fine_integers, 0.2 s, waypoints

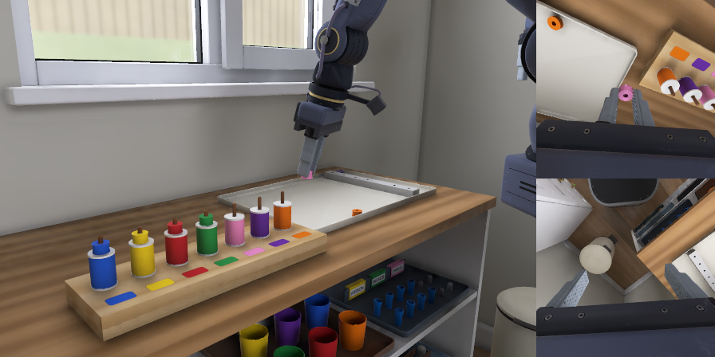R 377 -10 292, 0 0 -100, 0 100 0, 110. L 242 533 125, 14 21 -97, -84 54 0, 19. Base. Camera -527 665 289, 97 -8 -23, -8 -100 0
37691,-956,29169,3,-31392,20,11000,24159,53265,12475,-13896,25575,1782,1937,0,0,0

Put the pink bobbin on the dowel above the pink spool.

37694,-959,29162,2,-31397,11,11000,20265,57557,13566,-15601,24623,2011,1550,-2,13,3
